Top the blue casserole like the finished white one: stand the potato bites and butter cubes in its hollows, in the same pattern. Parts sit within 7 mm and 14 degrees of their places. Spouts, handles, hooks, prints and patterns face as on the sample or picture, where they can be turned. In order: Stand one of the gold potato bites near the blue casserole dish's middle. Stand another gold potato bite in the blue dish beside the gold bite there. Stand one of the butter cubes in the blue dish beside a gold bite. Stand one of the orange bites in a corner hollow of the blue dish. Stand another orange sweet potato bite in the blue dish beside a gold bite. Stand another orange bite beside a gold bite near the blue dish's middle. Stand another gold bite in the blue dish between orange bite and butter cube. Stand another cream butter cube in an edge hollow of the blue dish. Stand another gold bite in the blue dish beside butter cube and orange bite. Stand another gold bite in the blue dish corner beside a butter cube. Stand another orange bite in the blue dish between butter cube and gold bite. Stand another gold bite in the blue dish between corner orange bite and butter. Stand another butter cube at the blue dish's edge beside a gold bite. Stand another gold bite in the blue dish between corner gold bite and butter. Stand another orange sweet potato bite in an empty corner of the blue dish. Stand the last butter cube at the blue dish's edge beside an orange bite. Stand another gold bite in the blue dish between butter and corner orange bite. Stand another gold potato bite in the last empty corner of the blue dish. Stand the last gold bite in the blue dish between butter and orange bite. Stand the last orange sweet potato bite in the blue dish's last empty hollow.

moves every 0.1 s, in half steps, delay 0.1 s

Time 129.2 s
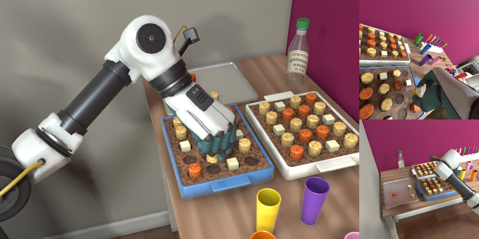C539 R506604356500600500584500445009t515530624i515562625m507545563r490542556l478542551e422589332

R498530500
R498524500
R498514500
R498508500502500500500
hold
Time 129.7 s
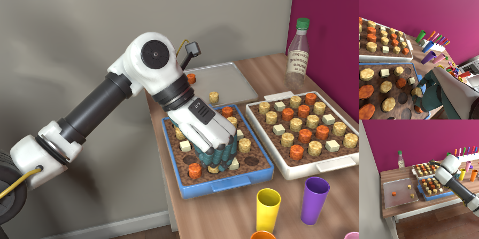C539 R506610356500600500584500445009t515530624i515562625m507545563r490542556l478542550e420590331

hold
hold
R498498498t501505499i501495499
Rt500499500i500499500
R496494501t500498500i500502500
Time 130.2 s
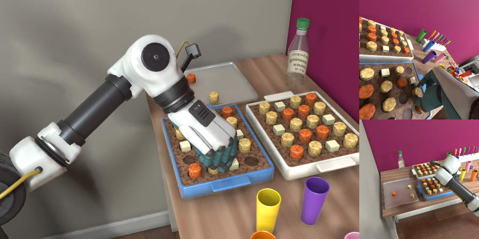C539 R506611356500600500584500445009t515530624i515563625m507545563r490542556l478542550e420590331

R496488501t500496500i500504500
R498476500i500504500
R499464504498498498500i500504500m500500501r500500501l500500501
R499460523498490498500m500499505r500497503l500499501
R500464547500480500500t500497501i500504500m500498507r500498506l501498505
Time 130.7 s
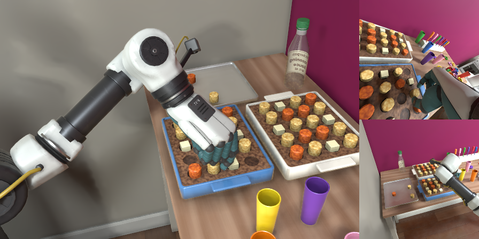C539 R506606357501600500585499447016t515526624i515568626m507545563r490542556l478542551e421589333

R503476573500470500500m499498508r500499504l501498506
R505486591500464500500m499500506r500500503l500499504
R505492601500462500500t500499500m499501504r500501504l500500503
R505494601500462500500m500500502
R505498601500462500500m500500502
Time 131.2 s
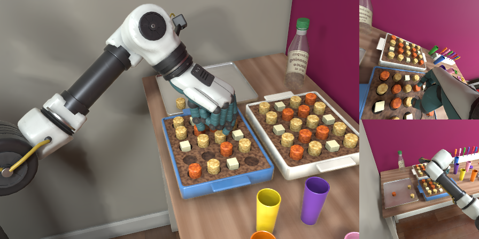C539 R508602378500600499596500473020t515523625i515572626m506543573r490541563l478540557e420585348

R505500599502462500500r500500502l500500501
R505500599502462500500
R505502599502462498500
R505508599502462498500r500499501l501499501
R504514595500464500500
